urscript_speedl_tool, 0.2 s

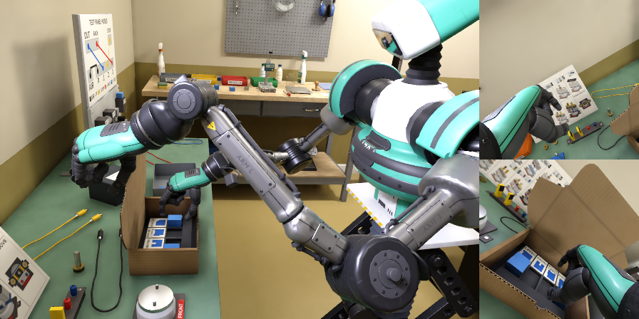R -135 484 781, -25 97 0, -95 -24 -18, 31, tips 15 15 125, 15 78 125, 6 44 74, -10 40 66, -21 39 59. L -207 262 499, -27 95 17, 96 26 8, 17, tips 15 -25 124, 15 -69 125, 6 -44 74, -10 -40 66, -21 -39 60. Base. Camera 570, 2 38 92, 100 -6 0

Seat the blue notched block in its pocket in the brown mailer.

speedl(in_tool([-0.223, -0.006, -0.060, -0.25, 0.18, -0.29]), a=5) # right
rq_move(175) # right
set_thumb([0.000, 0.000, 0.000]) # right
set_index([0.000, 0.000, 0.000]) # right
set_middle([0.000, 0.000, 0.000]) # right
set_ring([0.000, 0.000, 0.000]) # right
set_little([0.000, 0.000, 0.000]) # right
speedl(in_tool([0.000, 0.000, 0.000, 0.00, 0.00, 0.00]), a=5) # left
rq_move(211) # left
set_thumb([0.000, 0.000, 0.000]) # left
set_index([0.000, 0.000, 0.000]) # left
set_middle([0.000, 0.000, 0.000]) # left
set_ring([0.000, 0.000, 0.000]) # left
set_little([0.000, 0.000, 0.000]) # left
set_base([0.000, 0.000, 0.00])
